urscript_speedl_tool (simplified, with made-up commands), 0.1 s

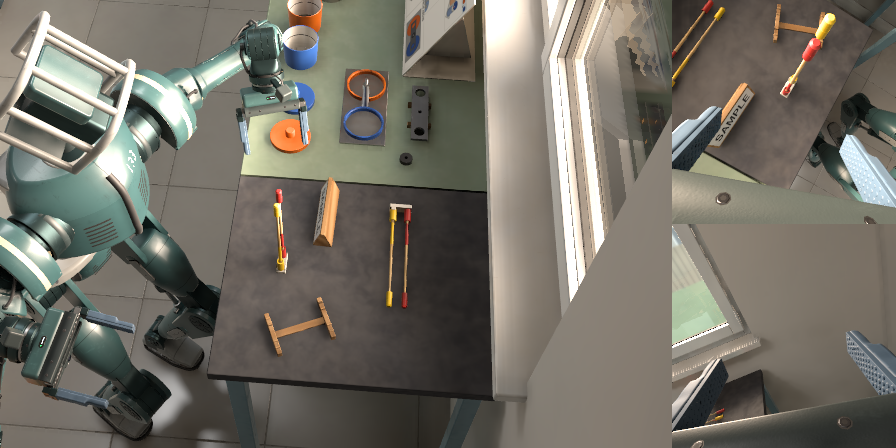R -316 1206 523, 97 11 -22, -23 12 -97, 110. L -98 1378 1090, 11 88 -47, -97 -1 -24, 110. Base. Camera 2466, 2 84 54, 100 -2 0

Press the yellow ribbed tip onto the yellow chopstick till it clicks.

right: speedl(in_tool([0.000, 0.000, 0.000, 0.00, 0.00, 0.00]), a=5)
right: rq_move(0)
left: speedl(in_tool([-0.006, -0.004, -0.006, 0.00, 0.00, 0.00]), a=5)
left: rq_move(0)
set_base([0.000, 0.000, 0.00])
